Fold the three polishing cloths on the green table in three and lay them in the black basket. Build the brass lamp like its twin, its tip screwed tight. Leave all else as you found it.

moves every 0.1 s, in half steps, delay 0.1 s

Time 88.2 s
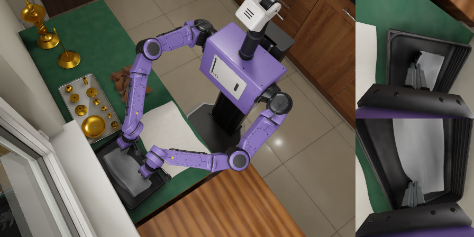C566 R455828351474594478428466440003e486742438 L482828319474594478428465439003e580782331

hold
R501500503501500498510 L500498500501500498510
R501498503503500495514 L501498503503500495514
R502498504507500493500 L501496503507502493500
R502498504510500490500 L504498505510502490500e484498513
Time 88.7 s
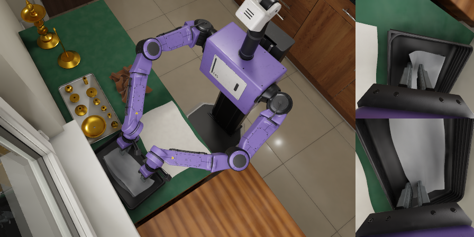C566 R456828351475594478428467439017e486742438 L482828319475594478428467439017e580781331

R509500508513500485500 L507498507513500485500
R512500511515500481500 L514500512516500480500
R517500514519500479500 L515500513518500478500
R517498514519500479503 L517498514519500479503
R516494511519500479500 L515492513519500479500
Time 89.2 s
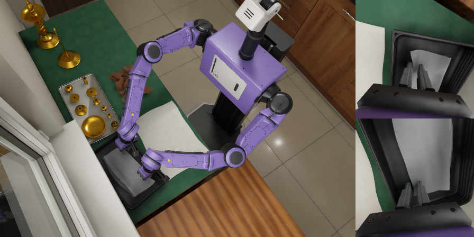C566 R457828353486598488425481437017e487744435 L484828321486598488425482437017e576779334

R513484509515500481505 L512484511515500481503
R508466506512500486500 L507464507510500485500
R507448505507500490506 L505448503507500490506
R503434502 L503432502e486470503
R503426502502500497509 L503428502502500497509e492472502
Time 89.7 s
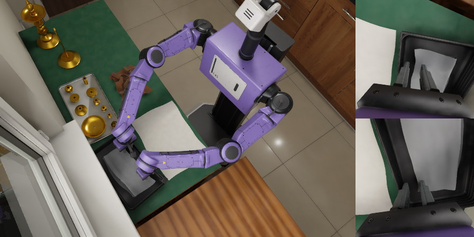C566 R460823355498600499423498436029e490746431 L487823323499600499423498436029e570773338

R507426505 L507426505e498476496
R509426508501500498504 L510428507501500498504e501476491
R512438511 L510438510
R510452510 L512452508
R508474506 L507472505
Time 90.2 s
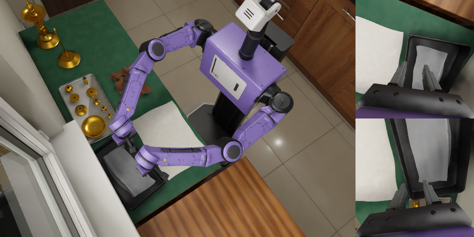C566 R461807356500600500423500436042e490737434 L488807324500600500423500436042e570768337

hold
hold
hold
hold
R501500506502492501500 L510500514500492500500
